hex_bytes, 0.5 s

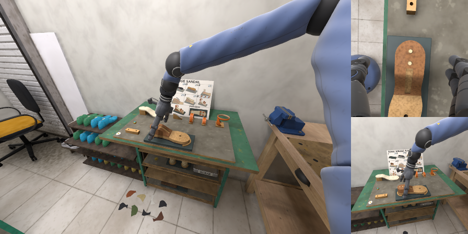R -100 382 551, -29 95 11, 28 -2 96, 152, tips 0 -91 177, 15 88 178, -15 88 179. Base. Head -9 30. Camera 474, 0 50 87, 100 0 0

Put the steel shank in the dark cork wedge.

88280A6498008008003BE80088C80880073E80480072C80A800800800800800
